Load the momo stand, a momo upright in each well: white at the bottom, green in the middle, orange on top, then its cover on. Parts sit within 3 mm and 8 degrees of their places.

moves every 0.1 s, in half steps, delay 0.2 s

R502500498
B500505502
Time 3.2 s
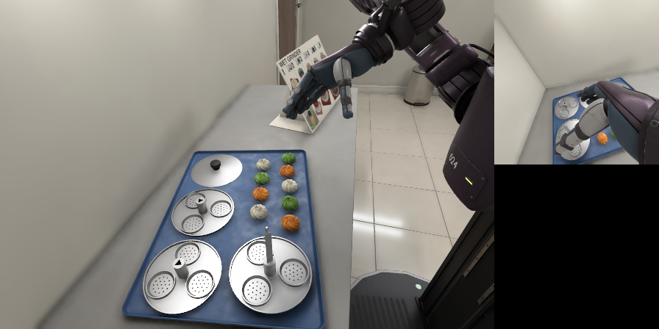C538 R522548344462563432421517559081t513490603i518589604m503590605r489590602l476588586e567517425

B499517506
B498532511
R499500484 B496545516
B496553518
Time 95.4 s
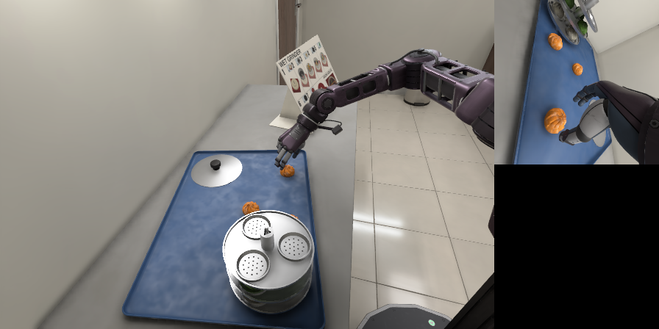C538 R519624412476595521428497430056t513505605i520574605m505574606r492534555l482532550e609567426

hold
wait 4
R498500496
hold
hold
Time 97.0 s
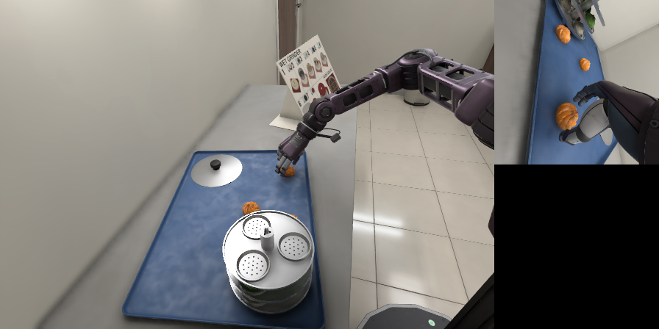C538 R519632413476595521428497430055t513505605i520573605m505573606r492534555l482532550e607567426

Rt500501499i500499499m500500499
R500500498t501507499i499499499m500499498r500500499l501501499
Rt501510498i499499499r500500497l501501498
Rt501509499m500498499
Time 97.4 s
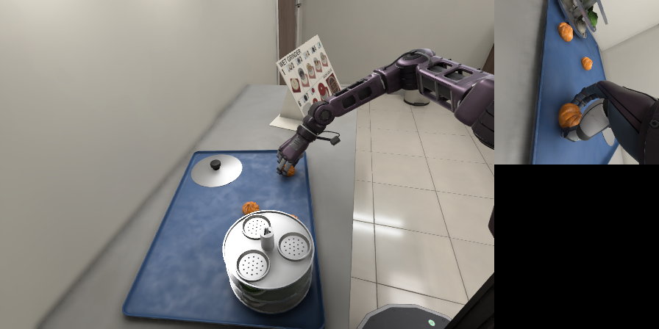C538 R519633413476595521428497430040t512510605i520563606m505562606r492534555l482532550e606567426

R502494496t500509499i500494499m500495499l501500498
R502488496m500494499r500500498l500500498
R499480486r500500498
R497472472r500500498l500500498
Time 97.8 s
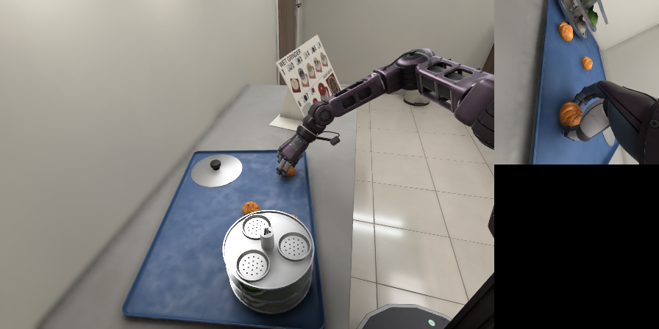C538 R519633413476595521428497430039t513513604i520565605m505564605r492534553l482533548e606567426

R495462450500498500500
R495450430500494500500i499496500r500500498l500501498
R494442416500490500500
R493438410500486500500t500509499i499495500r500501498l500501498
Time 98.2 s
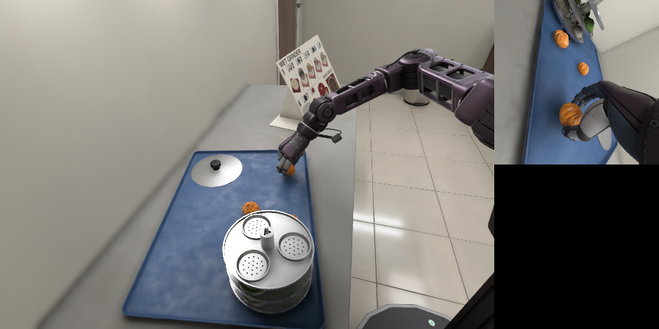C538 R519628408476595521429497430037t513513604i520563605m506562605r492533550l482533545e607566426

R493436406498482500500
R495438404498480500500
R494440400500478500500
R494446400500476498500t501509499m500496499r500501499l500501499
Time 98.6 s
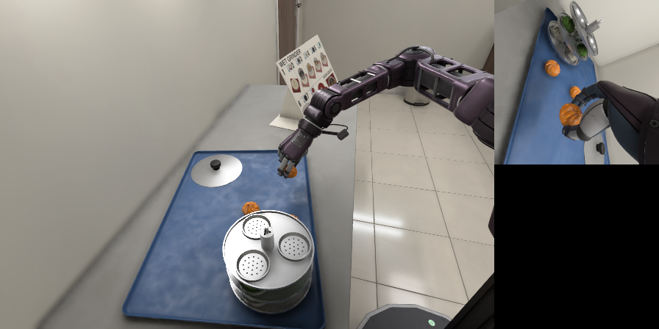C538 R518616391474595518435497424036t513514604i520562605m506562605r492534548l482534543e603564426

R494454396500476498500
R492462394500476500500
R491470390500476500500
R491480388498476500500
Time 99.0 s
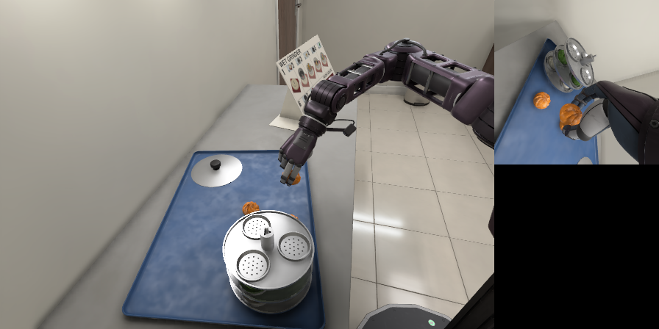C538 R516605370472595514448497414035t513514604i520562605m506562605r492535547l482535543e592558424

R491490386498478500500
R489496387498480500500
R490500394500482500500e419476448
R491504408500486502500e431480448
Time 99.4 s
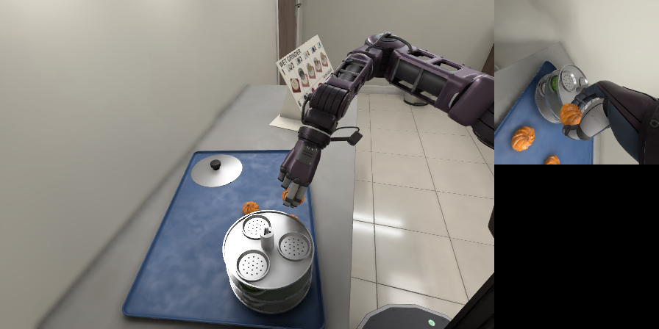C538 R514600348470595509463497407035t513515604i520562605m506562605r492535547l482535542e575552417

R493506428500492502500
R495506452498496500500
R499504474
R501502490
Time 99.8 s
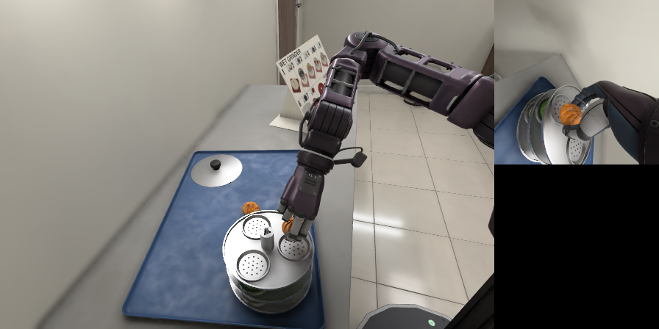C538 R512601329469595506473498404034t513515604i520562605m506562605r492535547l482535542e560548407

hold
hold
hold
hold
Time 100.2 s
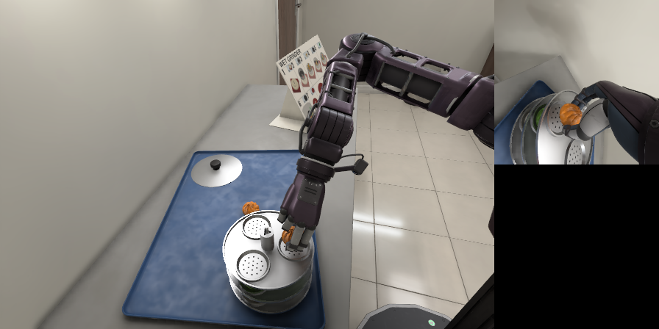C538 R512602326469595505473496404034t513515604i519562605m506562605r492535547l482535542e558549405

R502500500
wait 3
R502506498
R502514498
R502518498
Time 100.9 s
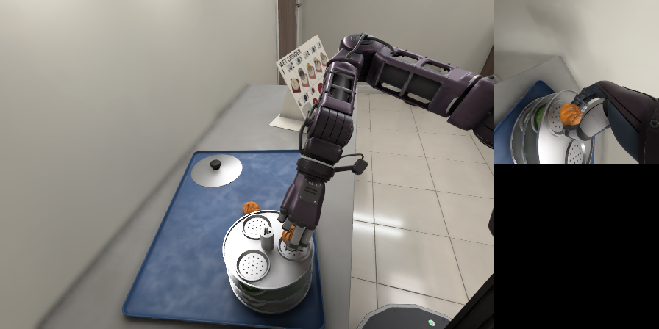C538 R512602326469595505473496404034t513515604i519562605m506562605r492535547l482535542e558549405

R502516496t500506499i500497499m499497500r500501500
R502510496t500502500i500499500m500499500
R502506498t500499500i500501500m500501500r500499500
Rt500497500i500503500m500503500r500499500
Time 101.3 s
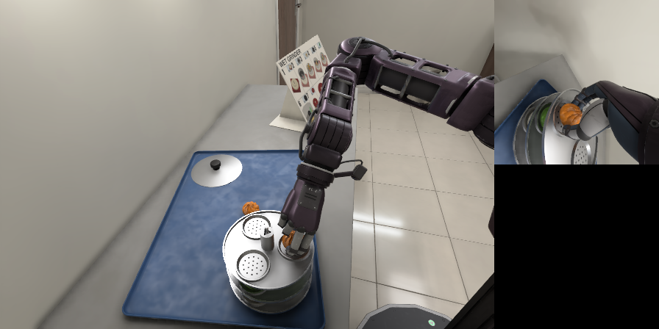C538 R512605326469595505473496404035t513515604i520562605m505562605r492536547l482535542e558551405

Rt500497500i500503500m500504500
Ri500503500
Rt500499500i500503500r500500502l500499501
Ri500502500m500501500r500499503l500499503
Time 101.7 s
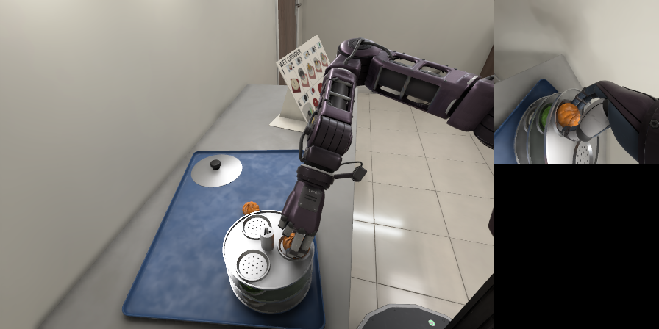C538 R512606326469595505473496404042t512511604i520566605m506566605r492535547l482535542e558551405

R502492498m500501500l501498505
R502480498r500499505
R504464502t500494500i500507500m500507500l500500502
R507452511l500500501
R515452529r500500502l500500501
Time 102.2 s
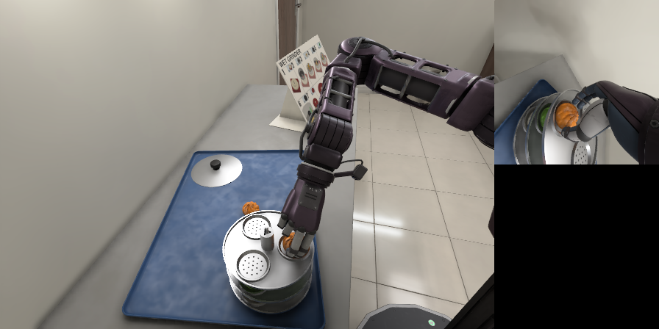C538 R512604326469595505473496404043t512511604i520567605m506567605r492534551l482533547e558550405

R527462550r500500502l500499503e556488539
R535482573l500500501
R541502592l500500501
R538526599502500498500l500500501
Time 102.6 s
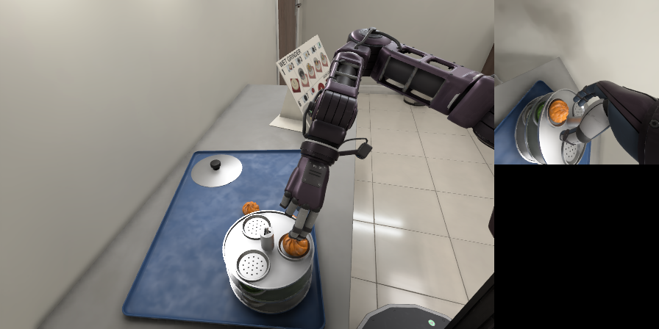C538 R515595332469595505473496404055t512506604i520574605m506573605r492533554l482533548e565547410

R525546590
R507566574
R492584559
R478594542
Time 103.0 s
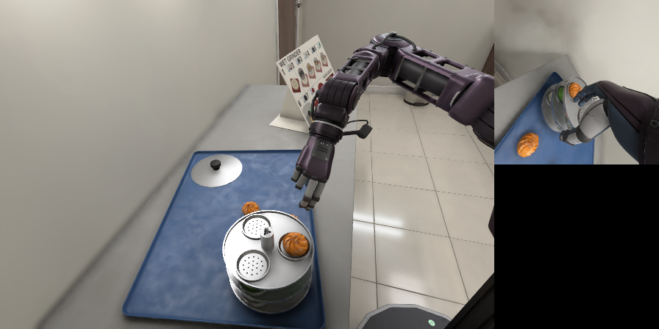C538 R522599351469595505473497404056t512505604i520574605m506573605r492533555l482533550e583555421

R470592525e477518492
R471576509
R478552500500500500500
R488528497
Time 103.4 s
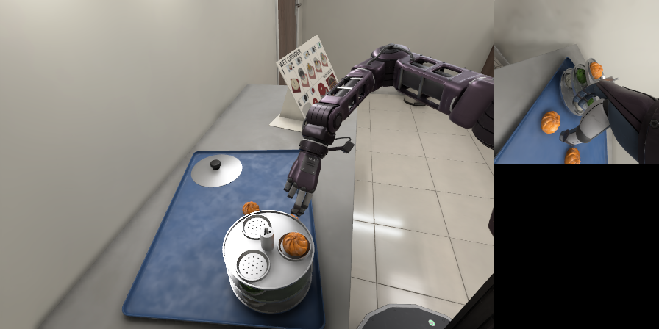C538 R518617361470595505473497404056t512505604i520574605m506573605r492533555l482533550e585561422

hold
hold
hold
hold
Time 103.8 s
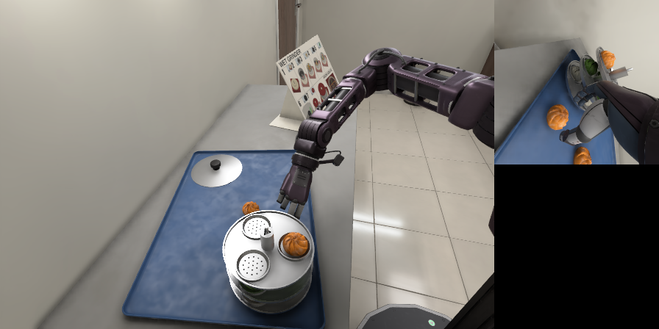C538 R515625361470595505473497404056t512505604i520574605m506573605r492533555l482533550e581562421

R500516498
R502532498
R502540496
R502538496t500506500i500494500m500494500
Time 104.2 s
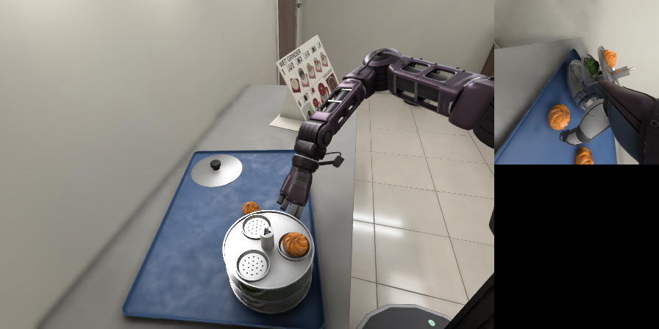C538 R515628361470595505473497404056t512505604i520574605m506573605r492533555l482533550e580563420

R500526498t500512500i500488500m500488500
Rt500512500i500488500m500488500
Rt500511500i500488500m500488500
R502500498t500502500i500500499m500500499
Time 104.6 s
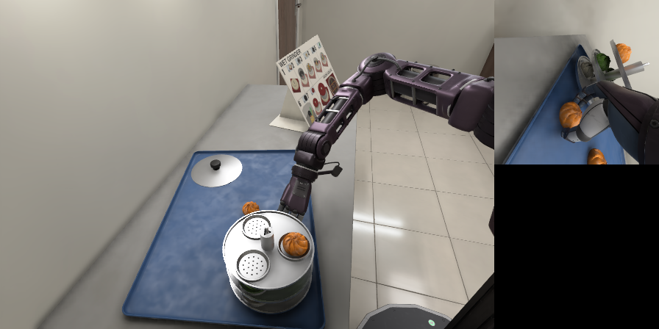C538 R515633361470595505473497404042t512512605i520567605m506566605r492533555l482533550e579565420

Rt501508499i500499499m500499499r500501498l501500498
Rt501510498r500500497
Rt502511499i499496500m499496499
R502494498t501509499i499494500m499494499r500500498l501500498
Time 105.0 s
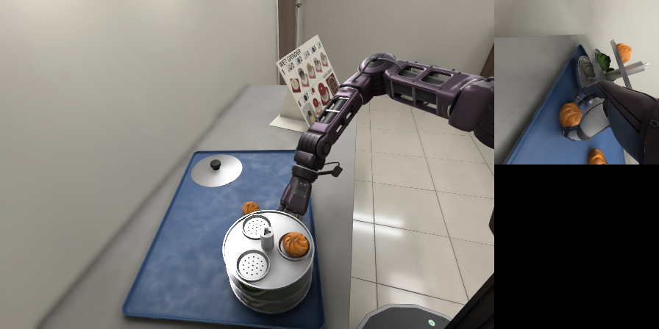C538 R515633361470595505473497404040t512513605i520565605m506565605r492534554l482533549e579565420

R502482498500498500500r500500498
R502460498500494500500m500494499r500500498l500500498
R502436500500488500500r500500498l500500498
R504412500500482500500
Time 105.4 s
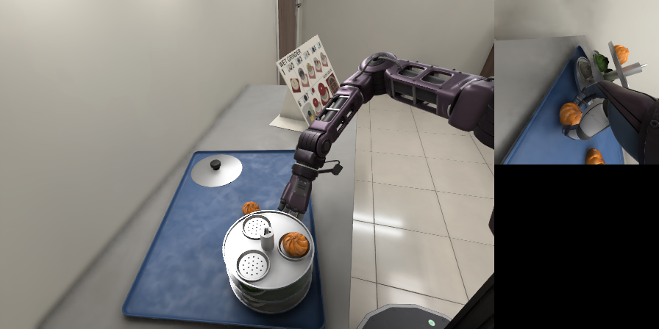C538 R515631361470595505474497403037t513514605i520564605m505564605r492534552l483533547e579565420

R506394497500476500500m500496499r500500498l500500498
R503392490500472500500e498466496
R496400478500470500500
R482414460500470500500t500510498i500495499m500495499r499501499l500501499
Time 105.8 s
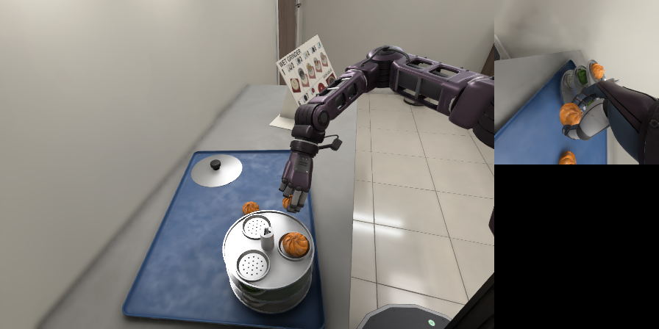C538 R516613361469595501488497401036t513514605i520564605m505563605r492534550l482533545e583561421

R468426439500468500500
R456436420500464500500
R449448410502464500500e405468435
R443458405500464500500t500509499r500501499l500501499e402472421
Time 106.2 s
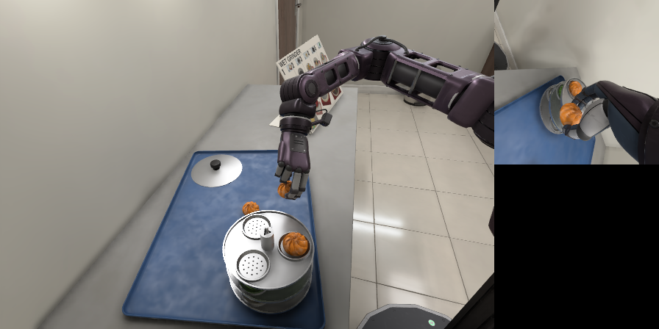C538 R511595351470595494510497401035t513515604i520563605m505562605r492534548l482534544e575554417

R440468403500466500500e405484413
R443480405500470500500e413496408
R449494408500474500500e427498409
R459510426500480502500
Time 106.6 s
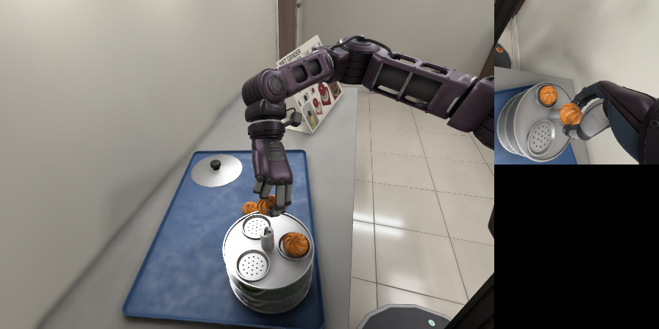C538 R500588332473595487535497406034t512516604i520563605m505562605r492535547l482535543e555549402

R473524446500484502500
R485540467500490502500
R494556484
R501558494
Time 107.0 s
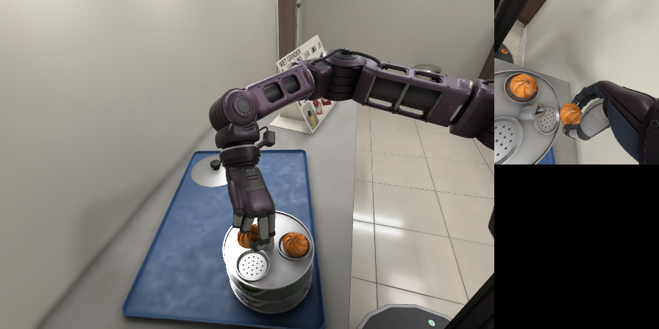C538 R492591318475595483548497412034t512516604i520563605m505562605r492535547l482535543e542550385

R504544498
R504524498
R504510498500500500500
hold
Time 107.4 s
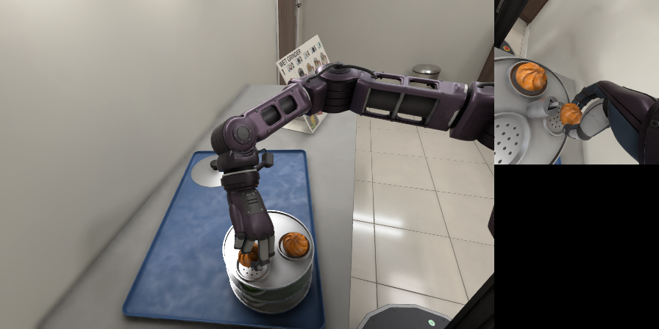C538 R491601317475595483549497413034t512516604i520563605m505562605r492535547l482535543e540557384

hold
hold
R502504498
R500512498
R502516498e498504498
